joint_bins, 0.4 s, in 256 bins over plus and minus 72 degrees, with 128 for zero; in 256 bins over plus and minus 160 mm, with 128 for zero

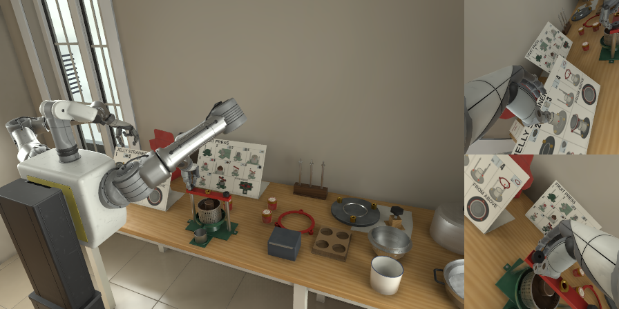R joints 107 58 -110 126 -128 52 -87, 521 -128 221, 0 -1 -100, 97 25 0, 26, tips 15 27 134, 26 69 136, 6 68 136, -11 43 72. L joints 61 85 -51 121 90 -56 14, 605 310 343, 0 0 -100, -78 63 0, 42, tips 14 -22 134, 25 -80 135, 7 -80 135, -11 -43 71. Torso joints 780. Base. Camera -560 -941 995, 80 43 -43, 44 -89 -6

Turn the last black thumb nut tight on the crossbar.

127 119 133 127 134 153 156 17 130 148 122 126 119 125 128 120 124 128 128 126 128 128 128 128 128 128 128 103 128 128 128 128 128 128 128 128 128 128 128 128 128 128 128 128
